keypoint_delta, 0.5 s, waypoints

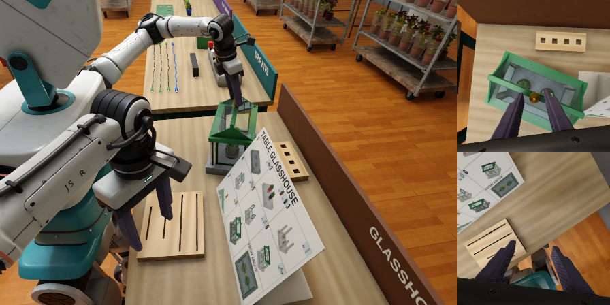R -135 466 308, 0 100 0, -55 0 -84, 72. L 43 507 874, 23 97 9, 38 0 -92, 40. Base. Camera 768, 2 66 75, 100 -3 0

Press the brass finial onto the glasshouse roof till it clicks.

R500500500 L455445466516499464485499537 B500500500
